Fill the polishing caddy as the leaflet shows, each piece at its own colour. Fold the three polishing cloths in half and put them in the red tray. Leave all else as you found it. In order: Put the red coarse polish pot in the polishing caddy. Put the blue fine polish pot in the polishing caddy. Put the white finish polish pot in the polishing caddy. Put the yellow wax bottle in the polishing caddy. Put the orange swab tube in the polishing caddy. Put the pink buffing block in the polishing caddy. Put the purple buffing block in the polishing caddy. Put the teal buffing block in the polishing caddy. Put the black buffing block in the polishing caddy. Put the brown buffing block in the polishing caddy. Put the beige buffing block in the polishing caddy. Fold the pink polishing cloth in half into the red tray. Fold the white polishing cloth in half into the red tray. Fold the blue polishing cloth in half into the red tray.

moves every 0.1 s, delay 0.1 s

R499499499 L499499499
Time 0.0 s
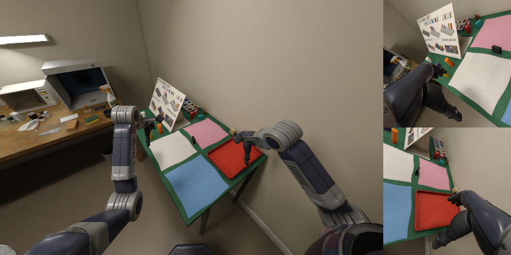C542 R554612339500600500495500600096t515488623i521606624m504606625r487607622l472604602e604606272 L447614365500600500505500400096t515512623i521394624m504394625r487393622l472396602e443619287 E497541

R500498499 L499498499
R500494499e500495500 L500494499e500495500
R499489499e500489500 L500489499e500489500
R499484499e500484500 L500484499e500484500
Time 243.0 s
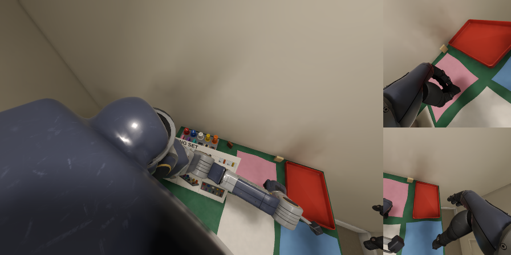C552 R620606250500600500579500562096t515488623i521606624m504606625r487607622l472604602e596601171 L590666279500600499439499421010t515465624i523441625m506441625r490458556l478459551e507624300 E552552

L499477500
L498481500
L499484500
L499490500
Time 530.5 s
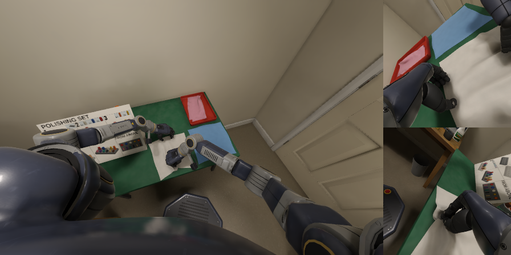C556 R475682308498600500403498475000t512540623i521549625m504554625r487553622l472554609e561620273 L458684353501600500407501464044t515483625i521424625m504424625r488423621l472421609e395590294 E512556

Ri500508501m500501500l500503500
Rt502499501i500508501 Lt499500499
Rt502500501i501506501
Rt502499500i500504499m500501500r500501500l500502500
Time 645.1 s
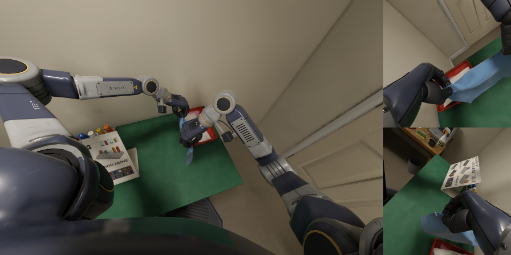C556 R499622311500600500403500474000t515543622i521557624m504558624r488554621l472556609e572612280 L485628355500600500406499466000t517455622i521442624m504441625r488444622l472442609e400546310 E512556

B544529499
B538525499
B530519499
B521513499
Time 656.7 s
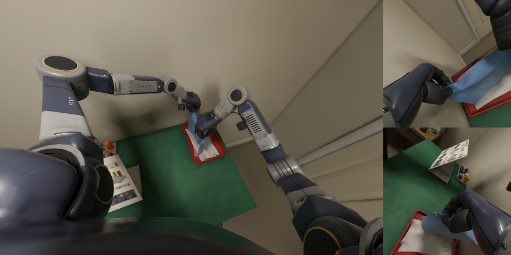C556 R515630326500600501403501475000t515543622i521557624m504558624r488554621l472556609e577611279 L501636370498600508406500466000t517455622i521441624m504441625r488444622l472442609e418551322 E512556

R511509502 L509507501
R510507502 L509505501
R509505501 L508504502e509507504
R509505501 L508503502e507508503
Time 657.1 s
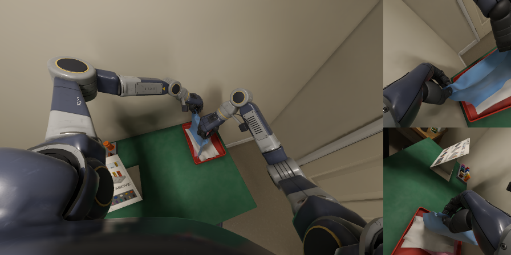C556 R518633327500600500403500475000t515543622i521557624m504558624r488554621l472556609e578612277 L504639371497600507406500466000t517455622i521441624m504441625r488444622l472442609e421553324 E512556

R508504502 L508503501e507508503
R507504501 L506503501e507506503
R506504501 L506504500e508504503
R506504500 L505503500e506505503
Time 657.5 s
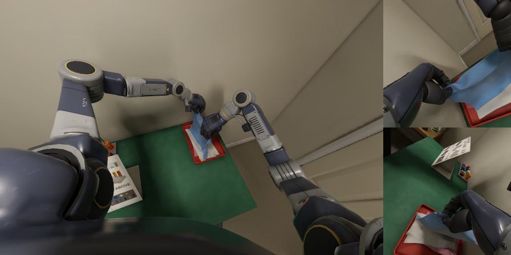C556 R522636329500600500403500475000t515543622i521557624m504558624r488554621l472556609e579612276 L508642372497600507406500466000t517455622i521441624m504441625r488444622l472442609e425556326 E512556

R505504500 L505502500e505505503
R504503500 L504502500e506506502
R503502500 Le503504501
L501500499
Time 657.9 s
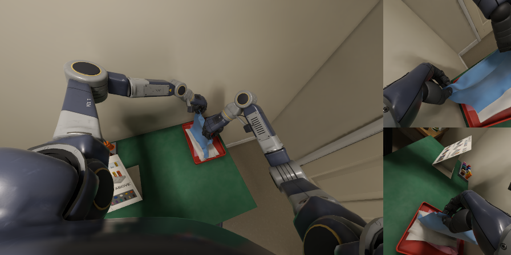C556 R524637329500600500403500475000t515543622i521557624m504558624r488554621l472556609e580613275 L510643373497600507406500466000t517455622i521441624m504441625r488444622l472442609e426557326 E512556

hold
hold
hold
hold
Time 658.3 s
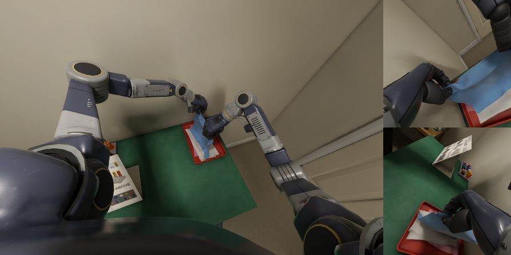C556 R524638329500600500403500475000t515543622i521557624m504558624r488554621l472556609e580613275 L510643373497600507406500466000t517455622i521441624m504441625r488444622l472442609e426557326 E512556

hold
hold
hold
R502501500 L502501499
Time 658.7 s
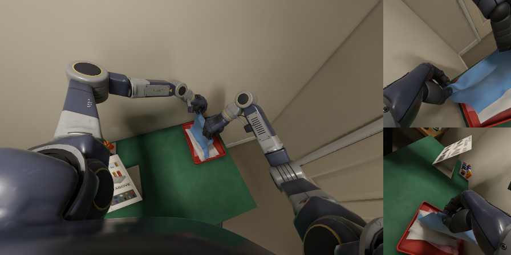C556 R524638329500600500403500475000t515543622i521557624m504558624r488554621l472556609e580613275 L510643373497600507406500466000t517455622i521441624m504441625r488444622l472442609e426557326 E512556

R504503500 L504503500
R505504501 L504504500
R506505501499500500500 L504503500501500500500
R506505501 L504503500
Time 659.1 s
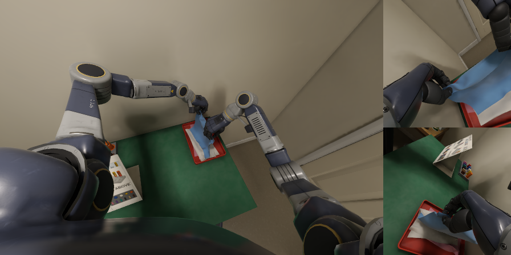C556 R526640330500600500403500475000t515543622i521557624m504558624r488554621l472556609e580613275 L511645374497600508406500466000t517455622i521441624m504441625r488444622l472442609e428558327 E512556

R506505501 L504504500
R505505501 L505505501
R506506501 L505506501
R506507501 L505506500
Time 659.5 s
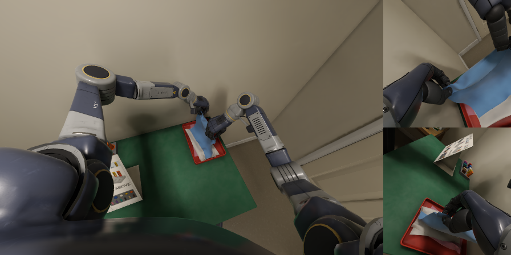C556 R529642331500600499403500475000t515543622i521557624m504558624r488554621l472556609e581613274 L513647374497600508406500466000t517455622i521441624m504441625r488444622l472442609e430561327 E512556

R506507501 L504506500501500501500
R506508501 L504507501
R507509501 L505507501
R507509502 L505508500
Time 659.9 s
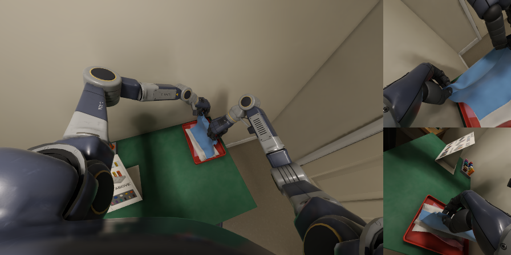C556 R532646332500600499403500475000t515543622i521557624m504558624r488554621l472556609e581613273 L515651375496600509406500466000t517455622i521441624m504441625r488444622l472442609e433563328 E512556

R507510502 L504508501
R507511502 L504509501
R506511501 L504510501
R506512501 L503510501
